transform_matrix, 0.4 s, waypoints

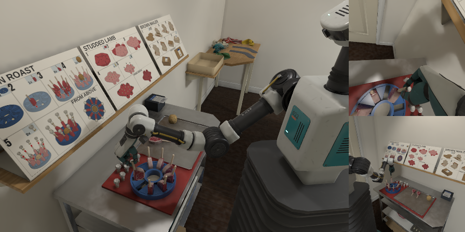R 585 -200 193, -27 -11 -95, 92 27 -29, 0, tips 16 35 125, 16 55 126, 6 44 67, -10 41 60, -22 41 54. Base. Camera 507 515 884, -11 -83 -54, -99 11 3
matrix: -0.291 0.917 -0.273 0.585 0.956 0.269 -0.115 -0.200 -0.032 -0.295 -0.955 0.193; gripper: 0.000; thumb: 0.016 0.035 0.125; index: 0.016 0.055 0.126; middle: 0.006 0.044 0.067; ring: -0.010 0.041 0.060; little: -0.022 0.041 0.054
base: 0.000 0.000 0.000

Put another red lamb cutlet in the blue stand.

matrix: -0.319 0.909 -0.268 0.584 0.947 0.296 -0.123 -0.193 -0.033 -0.293 -0.955 0.194; thumb: 0.016 0.042 0.123; index: 0.017 0.050 0.125; ring: -0.010 0.041 0.059; little: -0.021 0.041 0.054
